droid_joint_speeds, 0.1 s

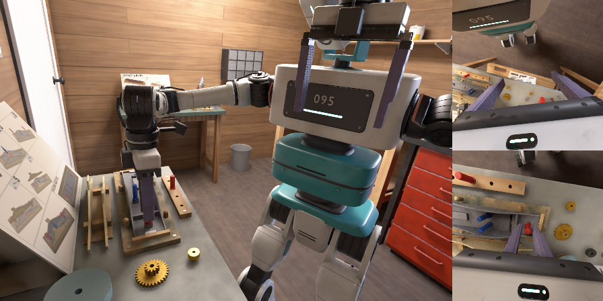R joints 75 44 -67 96 80 -102 72, 489 -240 64, 0 0 -100, 41 91 0, 30. L joints 142 27 -94 104 140 -98 79, 295 75 336, 0 0 -100, 0 100 0, 128. Torso joints 332. Base. Camera 762 204 422, -73 -58 -36, -64 76 6

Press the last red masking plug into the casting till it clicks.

[0.46, 0.16, -0.20, 0.13, 0.39, -0.10, 0.09, 0.76, -0.01, 0.01, -0.01, 0.04, -0.01, 0.03, 0.01, 0.00, 0.014, 0.000, 0.000, 0.00]
